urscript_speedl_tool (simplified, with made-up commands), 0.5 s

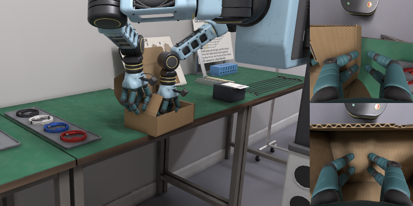R 58 408 1238, 1 100 -2, -65 0 -76, 30, tips 19 -23 131, 19 23 131, -19 22 131, -19 -23 131. L -51 336 1111, 8 99 10, -63 13 -76, 16, tips 18 20 129, 19 -13 127, -19 -13 127, -19 15 127. Base. Camera 426, 1 27 96, 100 -3 0

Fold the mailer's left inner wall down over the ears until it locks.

right: speedl(in_tool([0.000, 0.002, 0.000, 0.00, 0.00, 0.00]), a=5)
right: rq_move(186)
right: set_thumb([0.000, 0.000, 0.000])
right: set_index([0.000, 0.000, 0.000])
right: set_middle([0.000, 0.003, 0.002])
right: set_ring([0.000, 0.000, 0.000])
left: speedl(in_tool([0.000, -0.035, -0.033, 0.14, -0.01, 0.00]), a=5)
left: rq_move(118)
left: set_thumb([0.000, 0.019, 0.004])
left: set_index([0.000, -0.053, 0.007])
left: set_middle([0.000, -0.045, 0.008])
left: set_ring([0.000, 0.027, 0.007])
set_base([0.000, 0.000, 0.000])
